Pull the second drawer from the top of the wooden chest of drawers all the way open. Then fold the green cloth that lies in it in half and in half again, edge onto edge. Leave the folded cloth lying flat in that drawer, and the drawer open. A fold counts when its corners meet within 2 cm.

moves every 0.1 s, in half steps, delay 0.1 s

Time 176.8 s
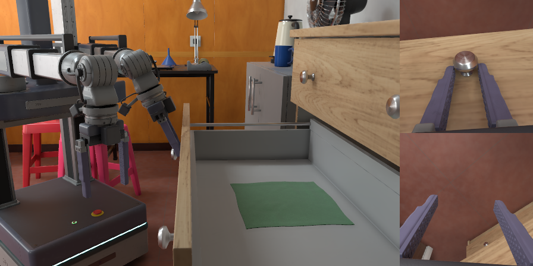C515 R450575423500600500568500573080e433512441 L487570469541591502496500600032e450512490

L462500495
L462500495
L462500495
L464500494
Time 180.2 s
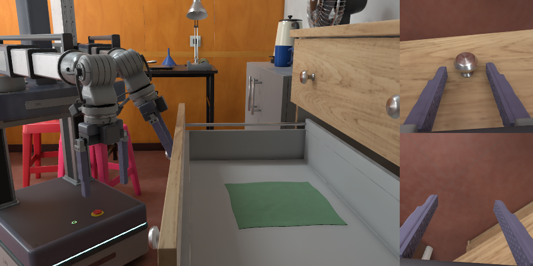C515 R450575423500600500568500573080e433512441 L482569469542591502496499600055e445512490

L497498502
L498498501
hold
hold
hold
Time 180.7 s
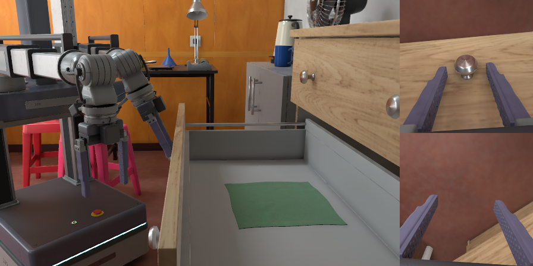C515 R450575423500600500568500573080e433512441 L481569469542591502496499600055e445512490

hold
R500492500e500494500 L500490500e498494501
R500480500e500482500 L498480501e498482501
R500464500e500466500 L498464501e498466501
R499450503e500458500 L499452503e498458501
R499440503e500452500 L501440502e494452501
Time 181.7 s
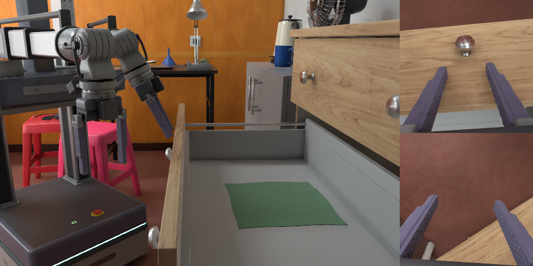C515 R450563423500600500568500573080e433499441 L481557469544590502496499600055e444499490

R500438500e500454500 L501442502e498454501
R500438500e500454500 L501444502e501454502
R498438501e500452500 L498442501e498452501
R499438503e500454500 L498442501e498454501
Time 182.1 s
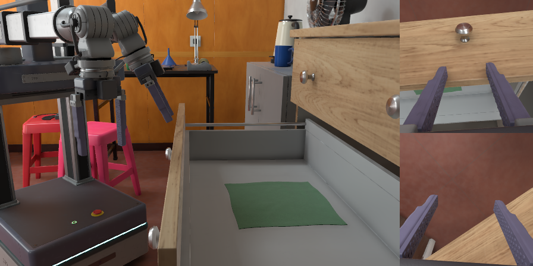C515 R450552423500600500568500573080e433489441 L481545469544590502496499600055e444489490

R501440502e500454500 L498444501e498454501
R501450502e500454500 L501452502e505454501
R500464500e500466500 L501466502e507466500
R498482501
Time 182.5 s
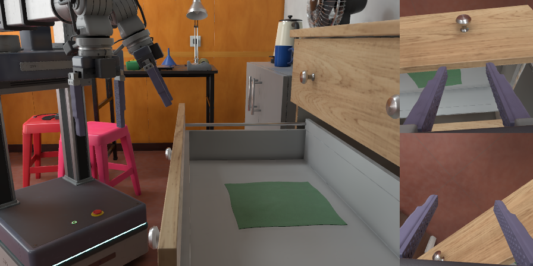C515 R450542423500600501568500573080e433479441 L481536469543590502496499600055e444479490

hold
hold
hold
R503498501500500500460 L502498499500500500473
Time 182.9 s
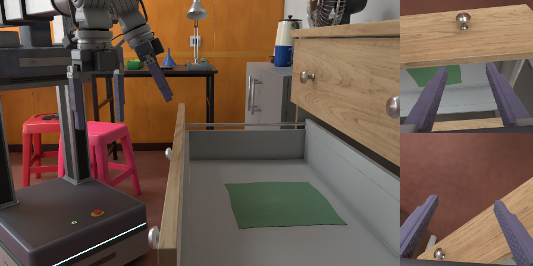C515 R450540423500600500568500573080e433477441 L481534469542591502496499600055e445477490

R513498502499504498460 L511502498499492503500
R526498500495508496460 L524506497498482508500
R548498499493516493500 L547512492496466516500
R569496498489524490460 L567516487494452525500
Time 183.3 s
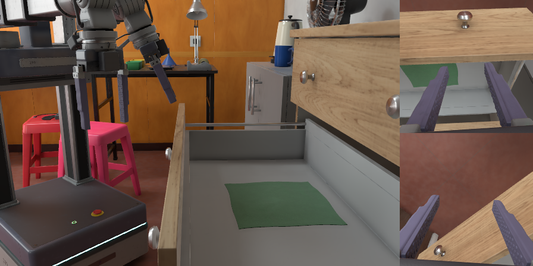C515 R454540423502600498571500571071e435477442 L484535468538592505487500599046e448477488

R582494497487528489461 L578516483491442527500
R586492499486528488500 L583514482489440528500
R585492497484528489500 L581510483485440525500
R586490499484528489500 L584508484482440525500
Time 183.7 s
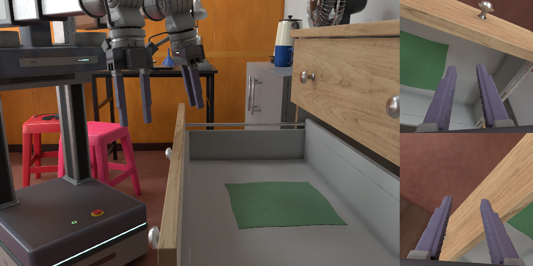C515 R470539422508599488583500556035e445477445 L500539464516598510449500586028e473477480

R588490498485530491500 L584504484479438522500
R586488499483530492500 L583500482475438520500
R586486499483530492500 L581496483474438516500
R586484499481528493500 L583492482473438514500
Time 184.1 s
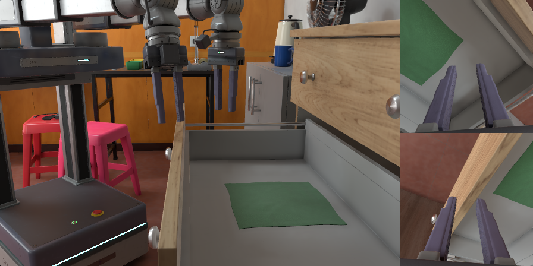C515 R488538421509596475593500537028e460477451 L517540460499600498417500556028e499477480

R587484496482528494500 L583488482471438511500
R585482497482528494500 L581486483470440509500
R576482498484526496500 L572484487473446505500
R566484500486522497500 L563482488475452501500
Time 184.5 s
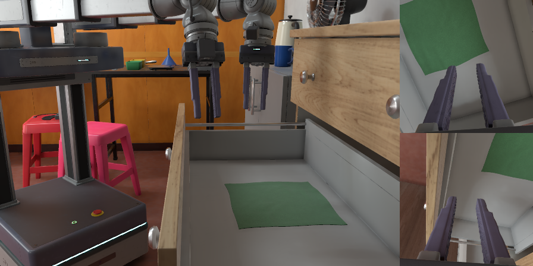C515 R506535420507592462598500517028e478477456 L534538456496597477401500516028e517477487

R547486500489516497500 L543484490483466499500
R528490499493510500500 L527488495490478499500
R512494500497506499500 L512492497495490499500
hold
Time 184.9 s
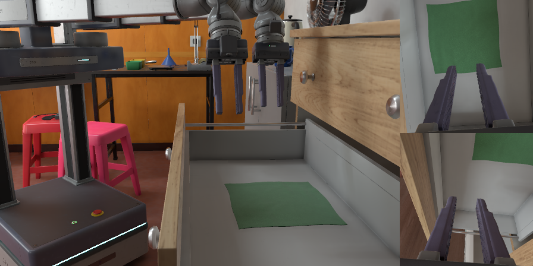C515 R515533419503589455600501507028e491477460 L543536454502594466400500494028e523477492

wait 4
R497496499
hold
hold
hold
R498500501 L498500501
R498508501e500512500 L498508501e500512500
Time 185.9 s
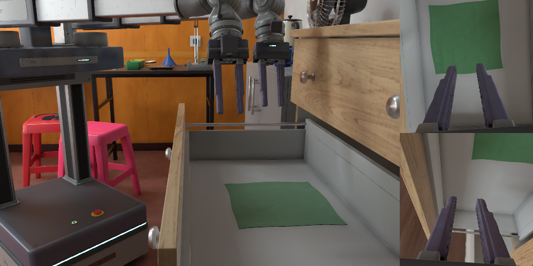C515 R515533419503589455600500506028e491477460 L543536454502594466400500494028e523477493

R498520501e500524500 L498520501e500524500
R498532501e500536500 L500532500e500536500
R498544501e501542497 L500544500e500542496
R498554501e500546493 L498554501e500546493
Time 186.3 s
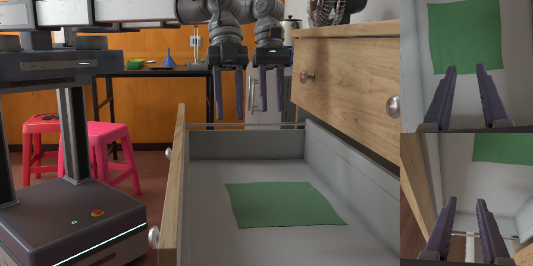C515 R515537419503589455600500506028e491481460 L543540454502594466400500494028e523481493

R497556499e502548492 L497558499e500548493
R497556499e501546495 L498556501e501546495
R498552501e501546497 L498554501e501546497
R500550500e501546502 L498552501e500546500
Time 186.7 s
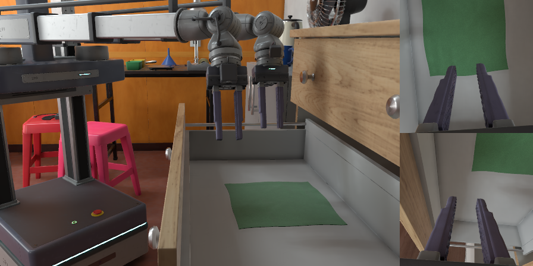C515 R515548419503590457600500506028e491491459 L543551454502594467400500494028e523491491

R500552500e502546499 L498554501e499546498
R498552501e500546500 L498552501e500546500
R498552501e500546500 L498554501e501546497
R498554501e500546500 L498554501e501546497
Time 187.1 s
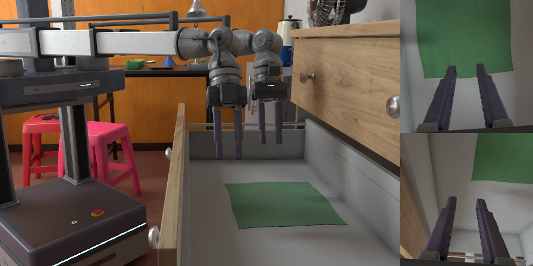C515 R515558419503590457600500506028e491501459 L543561454502594467400500494028e523501492

R498552501e502546499 L500554500e501546497
R498552501e500546500 L498554501e502546499
R498552501e500546500 L498554501e500546500
R500552500e500548500 L498552501e500548500
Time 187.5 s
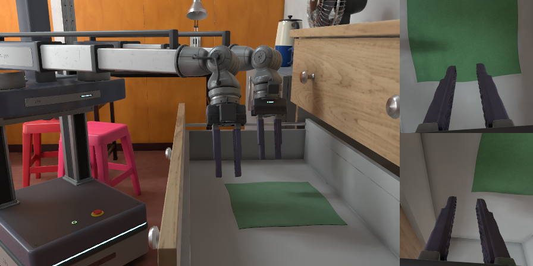C515 R515568419503590457600500506028e491511459 L543571454502594467400500494028e523511492

R500544500e500546504 L500546500e500546504
R498532501e500540507 L500534500e500540507
R499516503e499524505 L498518501e499524505
R498502501 L498502501
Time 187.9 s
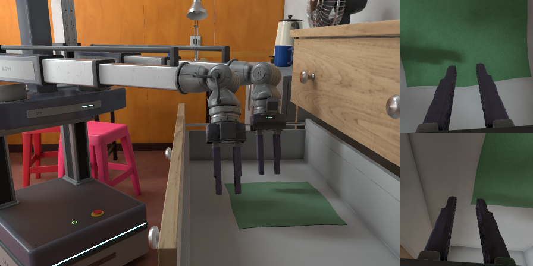C515 R515576419503590456600500506028e491521459 L543579454502594466400500494028e523521492

hold
hold
hold
L501498502
L502498503
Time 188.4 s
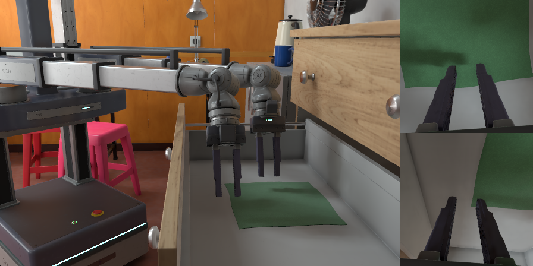C515 R515578419503589455600500506028e491522460 L543581454502594466400500494028e523522492

L503498505
L503496505
L502496503500498500500
hold
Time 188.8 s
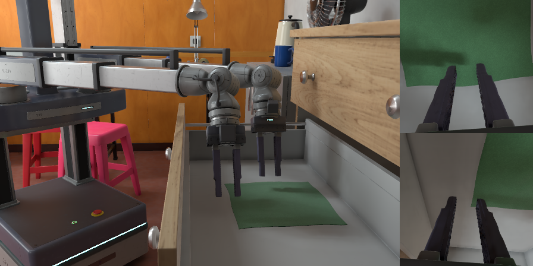C515 R515578419503589455600500506028e491522460 L543581455502594466400500494028e524522493

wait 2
L498498501
R498498501
R498500501 L498502501
R500504500 L498504501
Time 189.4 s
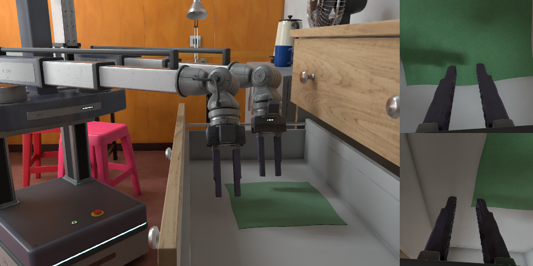C515 R515578419503589455600500506028e491522460 L544581455502594466400500493028e524522493

R500504500 L500504500
R498504501 L500504500
R498504501 L498504501
R498506501 L498506501
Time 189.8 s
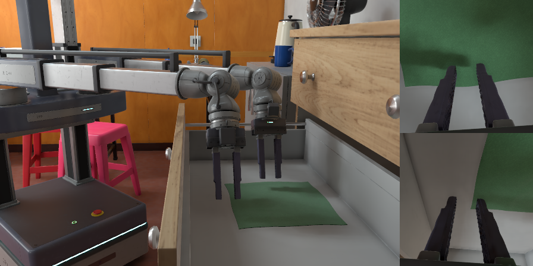C515 R515580419503589455600500506028e491523460 L544582455502594466400500493028e524523493

R500508500 L498508501
R498508501 L500508500
R498506501 L498506501
R498506501 L498506501
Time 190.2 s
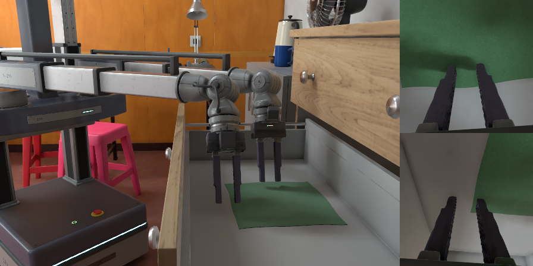C515 R515581419503589455600500506028e491525460 L544584455502594466400500493028e524525493

R500504500 L498504501
R500504500 L500504500
R498502501 L500502500
R498502501 L498502501
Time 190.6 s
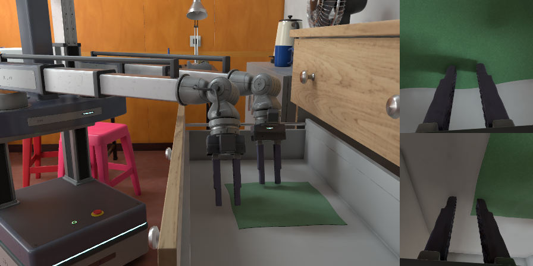C515 R515583419503589455600500506028e491527460 L544586455502594466400500493028e524527493

L498500501
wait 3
R498498501 L500498500
R498500501 L500500500
hold
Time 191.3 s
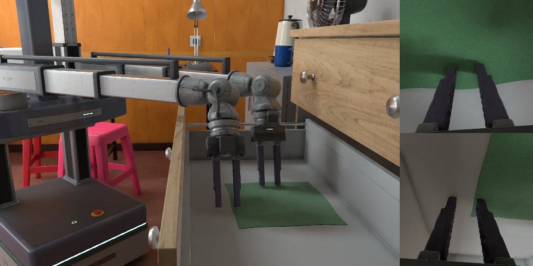C515 R515584419503589455600500506028e491528460 L544587455502594466400500493028e524528493

hold
R500498500 L498498501
R503498501 L494498506
R505498504 L486498511
R511498510 L476498522
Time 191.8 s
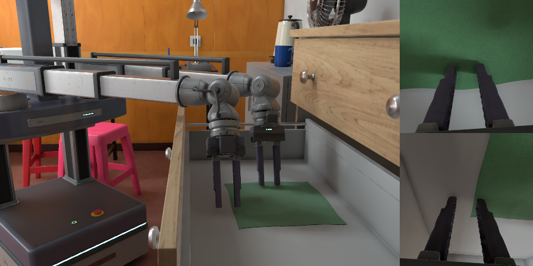C515 R515584419503589455600500506028e491528460 L543587455503594466400500493028e523528493

R516498514 L465498531
R517498516 L459498537
R518498517 L457498538
R519498516 L456498539
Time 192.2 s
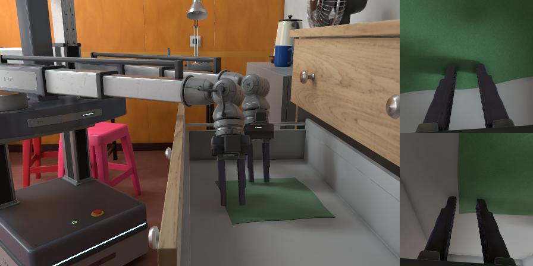C515 R518584422503589455600500506028e494528462 L537587461503594466400500493028e517528499

R519498516 L456498539
R517496516 L456498539
R518496517 L457498538
R517498516 L461498536
